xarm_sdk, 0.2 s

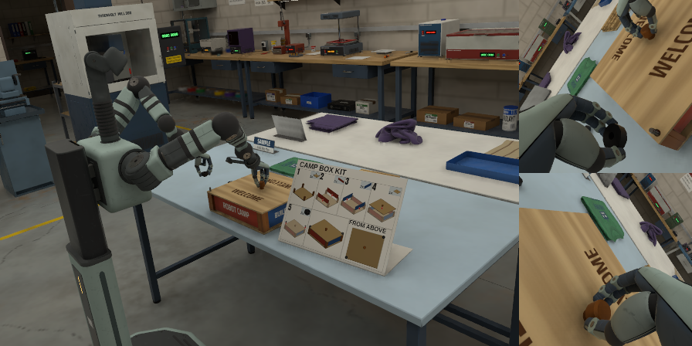R 576 -145 919, 2 2 -100, 96 26 2, 20, tips 13 22 104, 20 53 105, 5 56 105, -8 36 47. L 428 40 966, -1 0 -100, -100 4 1, 19, tips 10 -21 104, 21 -54 105, 5 -52 105, -8 -36 47. Base. Camera -476 -1592 1613, 55 76 -34, 78 -61 -10
right.set_servo_cartesian([576.3, -145.0, 918.7, 178.6, -0.9, 105.3])
right.set_gripper_position(206)
right.move_thumb(12.5, 21.9, 103.9)
right.move_index(20.4, 52.6, 104.9)
right.move_middle(5.3, 55.6, 104.8)
right.move_ring(-8.3, 36.1, 46.9)
left.set_servo_cartesian([427.7, 39.5, 966.4, 179.5, 0.2, -92.2])
left.set_gripper_position(199)
left.move_thumb(9.5, -21.5, 104.5)
left.move_index(21.2, -54.0, 105.1)
left.move_middle(4.6, -52.0, 105.4)
left.move_ring(-8.3, -35.9, 47.2)
base.move(0.0, 0.0, 0.0)

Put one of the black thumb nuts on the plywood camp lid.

right.set_servo_cartesian([575.7, -145.0, 918.2, 178.6, -0.9, 105.4])
right.set_gripper_position(50)
right.move_thumb(15.1, 45.1, 95.1)
right.move_index(18.1, 41.0, 100.6)
right.move_middle(4.9, 42.9, 99.2)
right.move_ring(-8.3, 35.9, 47.1)
left.set_servo_cartesian([426.8, 30.9, 959.8, 179.8, -0.1, -86.2])
left.set_gripper_position(44)
left.move_thumb(15.6, -46.5, 95.5)
left.move_index(17.0, -37.3, 98.6)
left.move_middle(4.6, -44.9, 101.5)
left.move_ring(-8.3, -36.0, 47.1)
base.move(0.1, 0.1, 0.0)
